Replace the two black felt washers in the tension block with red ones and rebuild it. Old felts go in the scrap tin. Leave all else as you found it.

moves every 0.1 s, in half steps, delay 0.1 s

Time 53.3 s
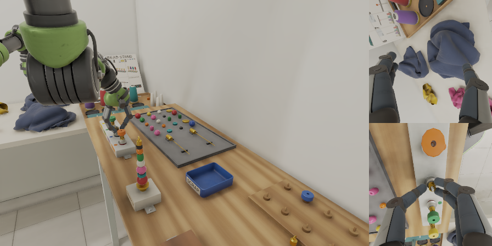C524 R438587440492600495417491445011t500485645i512514647m488512647e448520350 L338565506495583556491555417126t500575645i512426647m488426647e348518403

Rt500505500i500495500m500495500
Rt500501500i500499500m500495500
R501498496t500502499i500498499m500498499
Rt500506498i500495498m500496498
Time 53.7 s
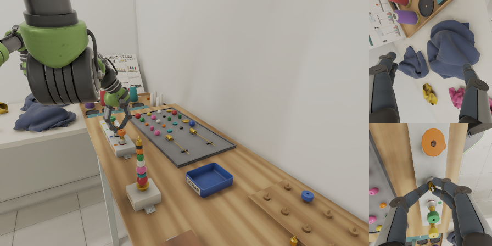C524 R438587441492600495417491445005t500488646i512512647m488509647e448520350 L338565506495583556491555417126t500575645i512426647m488426647e348518403

Rt500509496i500492497m500494497
R503498497t500507497i500494498m500494497
R503492497i500494498m500493497
R503486497
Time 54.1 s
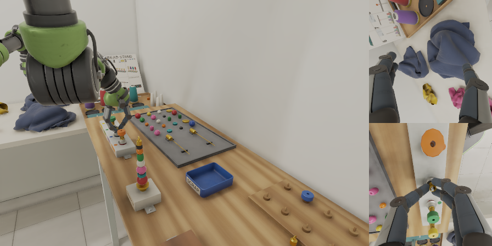C524 R438587440492600495417491445002t500490645i512511647m488509647e448520350 L338565506495583556491555417126t500575645i512426647m488426647e348518403

R503476497t500506497i500493497m500492496
R501468499t500507497m500494497
R501454499t500508497i500492497m500495498
R503444497
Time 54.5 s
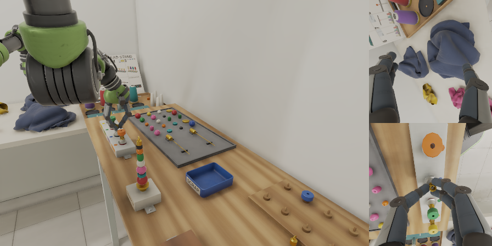C524 R438583440492600495417491445000t500491645i512511647m488506645e448520349 L338565506495583556491555417126t500575645i512426647m488426647e348518403

R515442486500502500500
R531452474500504500500
R561472453500510500500
R584488436500512500500i500491497
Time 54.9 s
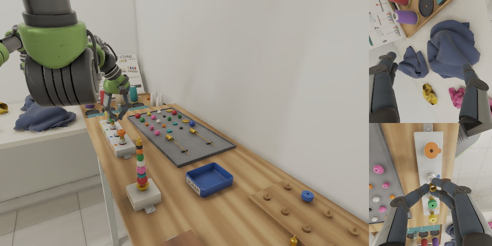C524 R441574438492600495416491446000t500491645i512511647m488506646e449520345 L338566506495583556491555417126t500575645i512426647m488426647e348518403

R601500424500516500500t500508496
R605504419500516500500i500491496
R606506421500518500500
R606508421499518499500
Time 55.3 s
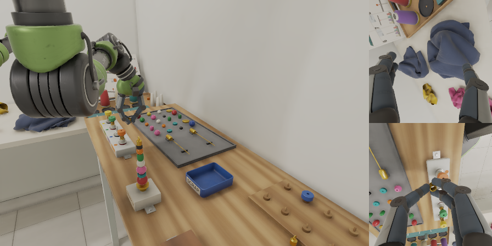C524 R458573426491600496412490454000t500491644i512511647m488506646e451521332 L338565506495583556491555417126t500575645i512426647m488426647e348518403

R606508421500518497500
R605508419500518497500
R605506419500518497500
R605506419499516499500
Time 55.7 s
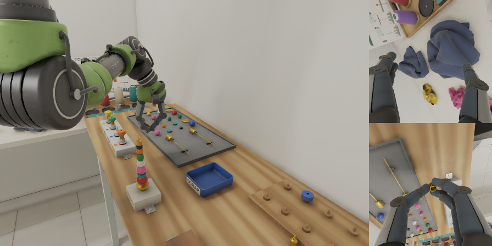C524 R477575412491600497407490464000t500492644i512511647m488506646e448520322 L338565506495583556491555417126t500575645i512426647m488426647e348518403

R606506421499516499500
R606506421500516497500
R606506421501518499500
R606506421500518497500
